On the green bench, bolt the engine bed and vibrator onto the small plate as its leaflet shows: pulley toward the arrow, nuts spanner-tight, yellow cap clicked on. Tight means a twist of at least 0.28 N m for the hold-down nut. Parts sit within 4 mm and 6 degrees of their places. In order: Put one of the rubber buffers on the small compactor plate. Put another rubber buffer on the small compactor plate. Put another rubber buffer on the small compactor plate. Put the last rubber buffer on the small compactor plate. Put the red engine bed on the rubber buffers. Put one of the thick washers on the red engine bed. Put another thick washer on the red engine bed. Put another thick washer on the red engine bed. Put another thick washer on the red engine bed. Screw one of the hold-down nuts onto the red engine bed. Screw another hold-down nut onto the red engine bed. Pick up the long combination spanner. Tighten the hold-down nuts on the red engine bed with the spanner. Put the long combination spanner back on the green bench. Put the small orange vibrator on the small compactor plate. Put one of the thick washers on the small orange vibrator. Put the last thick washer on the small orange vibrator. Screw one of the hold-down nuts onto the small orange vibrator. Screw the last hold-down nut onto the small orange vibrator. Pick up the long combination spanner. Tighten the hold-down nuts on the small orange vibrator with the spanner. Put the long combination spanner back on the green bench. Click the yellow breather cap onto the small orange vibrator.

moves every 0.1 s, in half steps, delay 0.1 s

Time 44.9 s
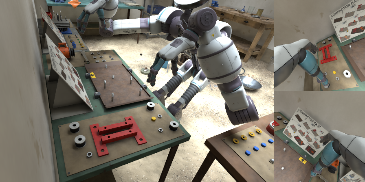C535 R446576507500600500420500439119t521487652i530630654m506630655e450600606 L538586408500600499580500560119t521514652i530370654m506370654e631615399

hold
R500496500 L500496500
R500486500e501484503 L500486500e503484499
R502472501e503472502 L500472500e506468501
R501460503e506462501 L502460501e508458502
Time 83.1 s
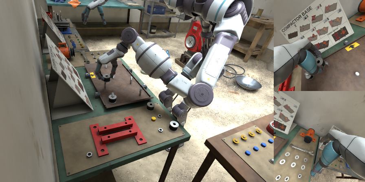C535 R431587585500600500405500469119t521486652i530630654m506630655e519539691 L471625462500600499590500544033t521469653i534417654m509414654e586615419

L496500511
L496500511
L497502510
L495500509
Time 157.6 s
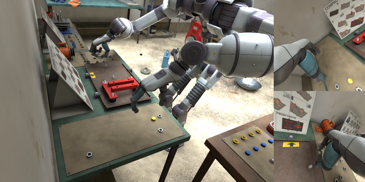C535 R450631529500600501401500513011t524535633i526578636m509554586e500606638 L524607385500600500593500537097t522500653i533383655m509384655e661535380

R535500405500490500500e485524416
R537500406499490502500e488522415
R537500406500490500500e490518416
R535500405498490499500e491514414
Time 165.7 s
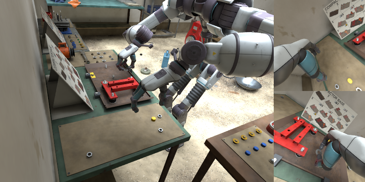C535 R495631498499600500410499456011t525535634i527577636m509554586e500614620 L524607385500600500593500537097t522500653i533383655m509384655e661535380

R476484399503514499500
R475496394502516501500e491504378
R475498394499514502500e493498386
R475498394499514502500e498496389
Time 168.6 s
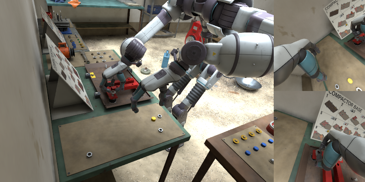C535 R483634438505599489402503481011t525535634i527577636m509554586e503617560 L524607385500600500593500537097t522500653i533383655m509384655e661535380

R500506500
R500508500e496498503
R500510500
R500510500
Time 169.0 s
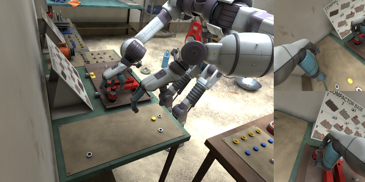C535 R483636438505599489402503481011t525535634i527577636m509554586e503617560 L524607385500600500593500537097t522500653i533383655m509384655e661535380

R500512500
R500500500
hold
hold
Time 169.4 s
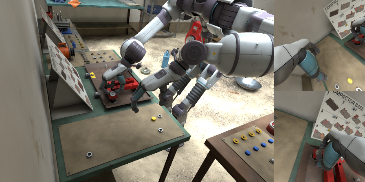C535 R483637438505599489402503481011t525535634i527578636m509554586e503617560 L524607385500600500593500537097t522500653i533383655m509384655e661535380

hold
hold
hold
hold
hold
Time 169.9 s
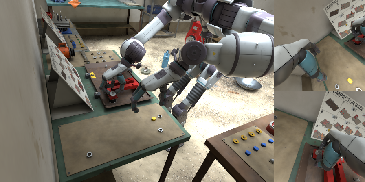C535 R483637438505599489402503481011t525535634i527578636m509554586e503617560 L524607385500600500593500537097t522500653i533383655m509384655e661535380

hold
R501502498
hold
R503504499
R502504501
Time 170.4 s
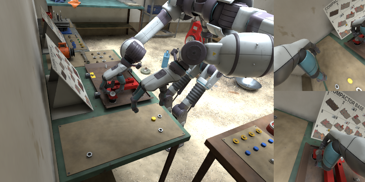C535 R483637438505599489402503481011t525535634i527578636m509554586e503617560 L524607385500600500593500537097t522500653i533383655m509384655e661535380

hold
R499504502
hold
R500506500
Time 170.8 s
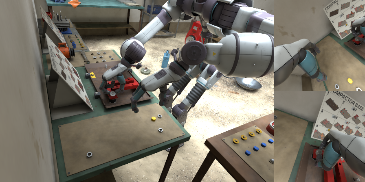C535 R483637438505599489402503481011t525535634i527578636m509554586e503617560 L524607385500600500593500537097t522500653i533383655m509384655e661535380

R501506498
R501508498
R501508498
R500510500
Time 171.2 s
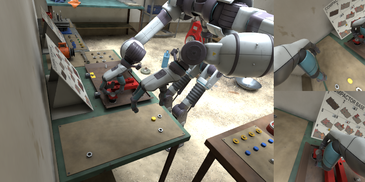C535 R483638438505599489402503481011t525535634i527578636m509554586e504618561 L524607385500600500593500537097t522500653i533383655m509384655e661535380

hold
R500504500
hold
hold
Rt500501499i500499500
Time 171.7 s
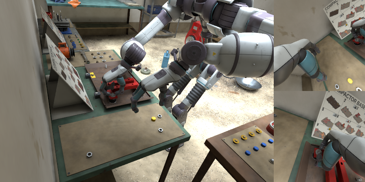C535 R483639438505599489402503481011t525535634i527578636m509554586e504618561 L524607385500600500593500537097t522500653i533383655m509384655e661535380

Rt500501500
Rt500499500i500501500
hold
Rt500498500i500502500
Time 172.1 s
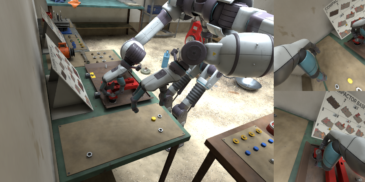C535 R483640438505599489402503481012t525534634i527578636m509554586e504618561 L524607385500600500593500537097t522500653i533383655m509384655e661535380

Rt500498500i500502500
Rt500496500i499504500
Rt500493500i499509500m500500503
Rt500495500m500500505
Rt500498500i499507500m500500505
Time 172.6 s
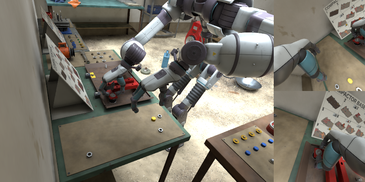C535 R483640438505599489402503481021t525528634i526585635m509554587e504618561 L524607385500600500593500537097t522500653i533383655m509384655e661535380

Rm500500504
Ri499500500
hold
Rt499501500
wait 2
R500480500
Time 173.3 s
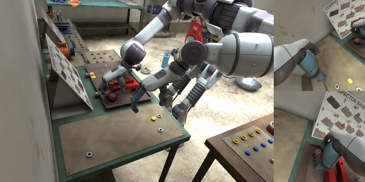C535 R483640438505599489402503481023t524528634i525588636m509554592e504618561 L524607385500600500593500537097t522500653i533383655m509384655e661535380

R500460504
R492446526500494500500
R485446551500488500500e467482543
R475460578502482501500e463484578
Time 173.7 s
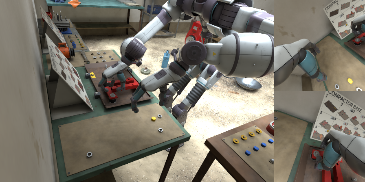C535 R483633440505599489402503480022t524528634i525588636m509554592e502617562 L524607384500600500593500537097t522500653i533383655m509384655e661535380

R472482594502478501500e467490603
R470496602502476501500
R471500605502474501500
R472498603502474501500
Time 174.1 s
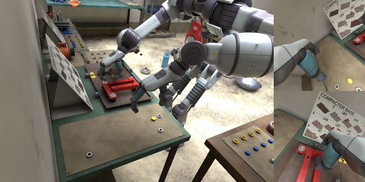C535 R477627459505599491406501465022t524528634i525588636m509554592e495614582 L524607385500600500593500537097t522500653i533383655m509384655e661535380

R470500602504474500500e487476626
R469500604504474500500e488468627
R469500604502474501500e496464629
R472502603502474501500e503462628
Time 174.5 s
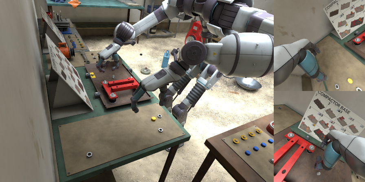C535 R471627482504600494415501448022t524528634i525588636m509554592e493610609 L524607385500600500593500537097t522500653i533383655m509384655e661535380

R469500604502476501500e510454625
R469500604502476501500e514448622
R469500604502474501500
R470500602502474501500
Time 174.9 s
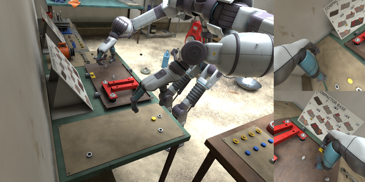C535 R464627504503600496426500433022t524528634i525588636m509554592e495600636 L524607385500600500593500537097t522500653i533383655m509384655e661535380

R470500602500476500500
R469502604500476500500
R469500604502474501500
R469500604502474501500
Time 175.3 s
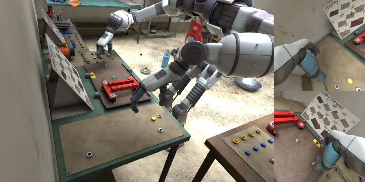C535 R458627526502600498440500420022t524528634i525588636m509554592e501586660 L524607385500600500593500537097t522500653i533383655m509384655e661535380

R470502602502476501500
R470510598502476501500
R472520590502478501500
R480534564502484501500
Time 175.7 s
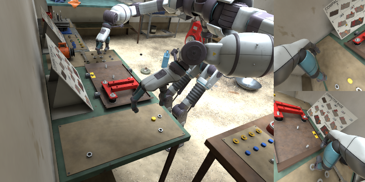C535 R452628548500600500457500410022t524528634i525588636m509554592e508570676 L524607385500600500593500537097t522500653i533383655m509384655e661535380

R488544537501488498500
R496542516501494498500
R497532505
hold
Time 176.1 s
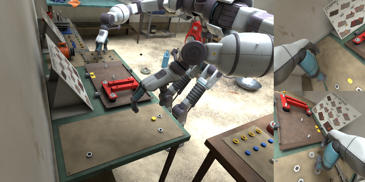C535 R449636558500600500466500406022t524528634i525588636m509554592e512567681 L524607385500600500593500537097t522500653i533383655m509384655e661535380

R500504500e497494501
hold
hold
R511516497
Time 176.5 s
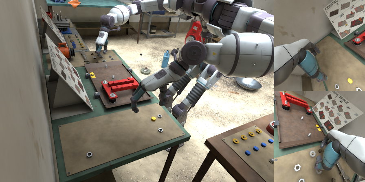C535 R449638558500600500465500406022t524528634i525588636m509554592e511567681 L524607385500600500593500537097t522500653i533383655m509384655e661535380

R520534493
R520544493
R512544495
R505534498
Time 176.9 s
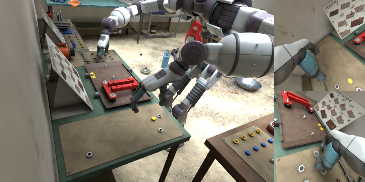C535 R452644557500600500465501406022t524528634i525588636m509554592e512569680 L524607385500600500593500537097t522500653i533383655m509384655e661535380

R503520499
R500508500
hold
hold
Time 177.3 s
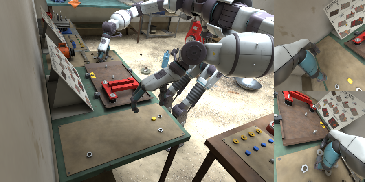C535 R453649556500600500465500406022t524528634i525588636m509554592e512571679 L524607385500600500593500537097t522500653i533383655m509384655e661535380

Rt500501500i500498500
Rt501504500i501494500
hold
Rt500504500i501494500
Ri501495500
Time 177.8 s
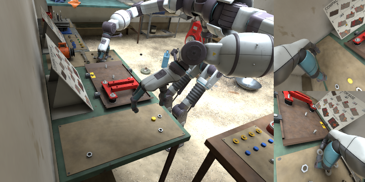C535 R453649556500600500465500406016t524532634i526583636m509554592e512571679 L524607385500600500593500537097t522500653i533383655m509384655e661535380

Rt500502500i501495500
Rt500502500i501495500
Rt500503500i500499500
Rt500500499i500498499
Ri500498498m500500497
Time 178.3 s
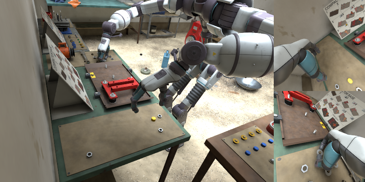C535 R453649556500600500465500406012t524534634i527578636m509554592e512571679 L524607385500600500593500537097t522500653i533383655m509384655e661535380

Rt500502499i500496499m500499496
hold
Rm500500496
Rt500502499
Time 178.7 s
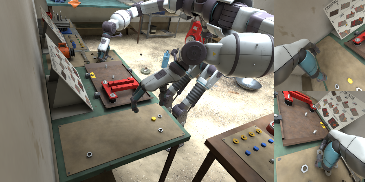C535 R453649556500600500465500406011t524534634i526578636m509553589e512571679 L524607385500600500593500537097t522500653i533383655m509384655e661535380

hold
hold
R499496502
R499490502
R498484499
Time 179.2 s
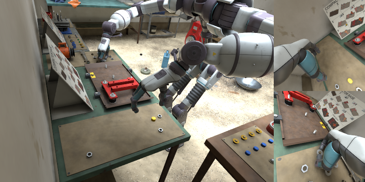C535 R453648556500600500465500406011t524535634i526578636m509554586e512571680 L524607385500600500593500537097t522500653i533383655m509384655e661535380

R500482500
R500480500
R500478500
R501474498
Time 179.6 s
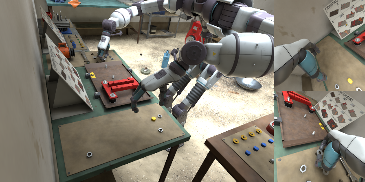C535 R453645556500600500465500406011t524535633i526578636m509554586e512570680 L524607385500600500593500537097t522500653i533383655m509384655e661535380

R501472498
R500464500
R502454497
R515446478500502500500
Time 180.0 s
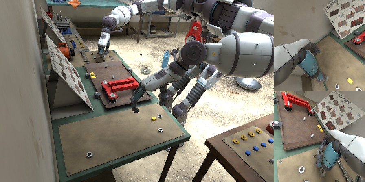C535 R453638556500600500465500406011t524535633i526578636m509554586e512567681 L524607385500600500593500537097t522500653i533383655m509384655e661535380

R530446455
R545462433500504500500
R553482418500506500500
R558496409500508500500e470560444
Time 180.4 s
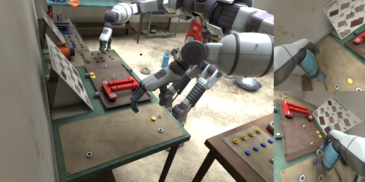C535 R459628548500600500464500407011t524535633i526578636m509554586e509569678 L524607385500600500593500537097t522500653i533383655m509384655e661535380

R558498409500508500500
R559500412500506500500
R560502410500506500500
R560500410500506500500
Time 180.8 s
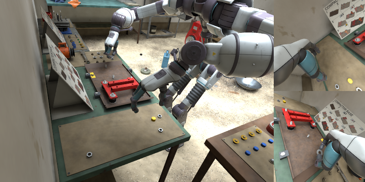C535 R471627528500600500458500409011t524535633i526578636m509554586e503583664 L524607385500600500593500537097t522500653i533383655m509384655e661535380

R560500410500506500500
R557500411500506500500
R557500411499506502500
R560500410501508503500e485552395
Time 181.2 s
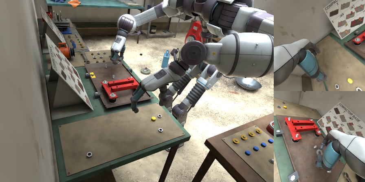C535 R484627509501600500454501411011t524535633i526578636m509554586e498598645 L524607385500600500593500537097t522500653i533383655m509384655e661535380

R560500410502508501500e487546389
R559500412500506500500e494546389
R559502412500506500500e501546388
R560498410499506502500e503538385
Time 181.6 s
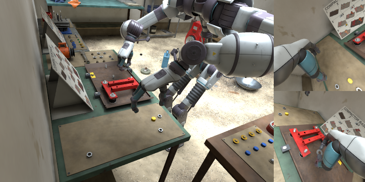C535 R496627489501600501449501414011t524535633i526578636m509554586e496609621 L524607385500600500593500537097t522500653i533383655m509384655e661535380

R560500410499506502500e507532385
R557504415500506500500e515528392
R551506421500506500500e518522402
R543516437499506502500e519520426
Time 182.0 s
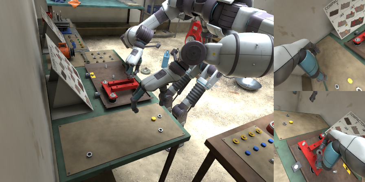C535 R507628472500600501445501416011t524535633i526578636m509554586e497616596 L524607385500600500593500537097t522500653i533383655m509384655e661535380

R533526454499504502500e520518452
R518528476
R505526491
R499516502
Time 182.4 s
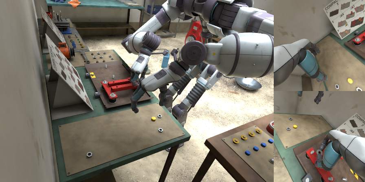C535 R516632459500600501442501418011t524535633i526578636m509554586e501620584 L524607385500600500593500537097t522500653i533383655m509384655e661535380

hold
hold
hold
R500494500
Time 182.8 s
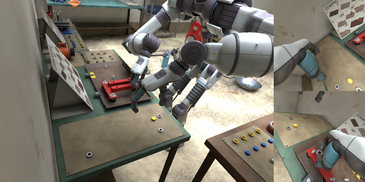C535 R516634459500600501442500418011t524535633i526578636m509554586e502621585 L524607385500600500593500537097t522500653i533383655m509384655e661535380

R500486500
R500480500
R499480502
R492480514500504500500
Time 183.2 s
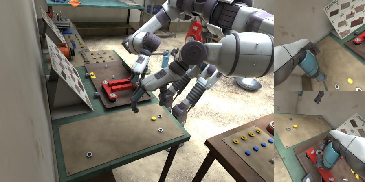C535 R516632459500600500442500418011t524535633i526578636m509554586e501620585 L524607385500600500593500537097t522500653i533383655m509384655e661535380

R485480531500510500500
R474486554500516500500e493496542
R464492576500522500500e494496563
R458498591500528500500e501498579
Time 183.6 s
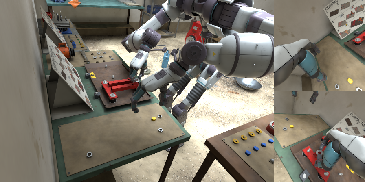C535 R513628466500600500437500422011t524535633i526578636m509554586e500619589 L524607385500600500593500537097t522500653i533383655m509384655e661535380

R457500597502530501500e506498584
R454502598502530501500e509496586
R455510596503530499500e511496587
R458528587503530499500e518498582
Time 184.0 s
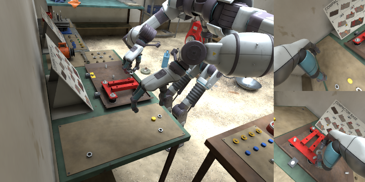C535 R503627486500600500422500438011t524535633i526578636m509554586e501619608 L524607385500600500593500537097t522500653i533383655m509384655e661535380

R466546573502526501500e525504574
R480558544502518501500e528508552
R492560518502510501500e524512530
R498548503e519510515
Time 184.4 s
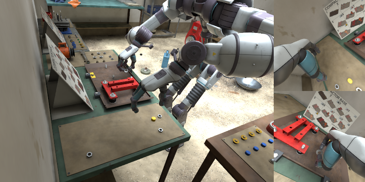C535 R496636502500600500412500453011t524535633i526578636m509554586e506619623 L524607385500600500593500537097t522500653i533383655m509384655e661535380

R502534501e513508510
R500516500e506502506
Re502500501
R500500500
